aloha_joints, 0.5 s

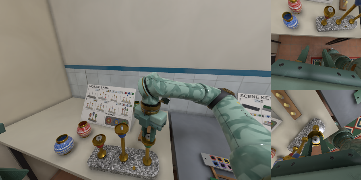R joints 116 64 -80 130 153 -128 11, 395 -260 185, 0 0 -100, -97 -23 0, 26. L joints 87 42 -55 123 118 -105 -134, 483 98 180, 23 -45 -86, -89 -46 0, 45. Torso joints 208. Base. Head -36 20. Camera 201 -54 482, 76 -55 -34, -59 -81 0
[1.527, 0.741, -0.954, 2.144, 2.066, -1.839, -2.335, 0.41, 2.031, 1.120, -1.400, 2.273, 2.677, -2.231, 0.188, 0.23, 0.208, 0.000, 0.000, 0.000, -0.628, 0.350]

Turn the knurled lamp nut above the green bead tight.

[1.528, 0.741, -0.954, 2.144, 2.066, -1.839, -2.334, 0.41, 2.147, 1.130, -1.533, 2.274, 2.641, -2.146, 0.739, 0.00, 0.208, 0.000, 0.000, 0.000, -0.626, 0.351]
